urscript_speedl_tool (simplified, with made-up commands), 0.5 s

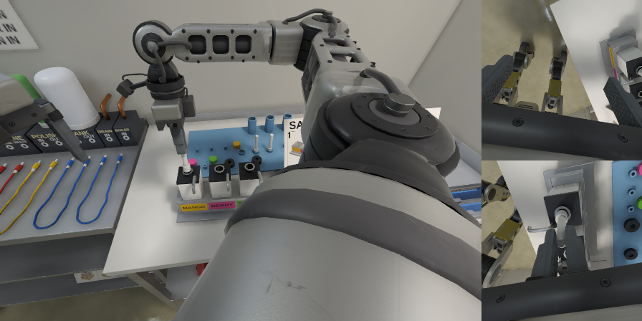R -137 307 345, 2 99 -14, -13 14 98, 11. L -272 205 162, 0 100 0, 49 0 87, 110. Base. Head -61 46. Camera 540, 0 72 70, 100 0 0

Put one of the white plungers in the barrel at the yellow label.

right: speedl(in_tool([0.000, -0.011, 0.051, -0.27, 0.00, 0.00]), a=5)
right: rq_move(255)
left: speedl(in_tool([0.000, 0.000, 0.000, 0.00, 0.00, 0.00]), a=5)
left: rq_move(0)
set_base([0.000, 0.000, 0.000])
set_head([0.00, 0.00])
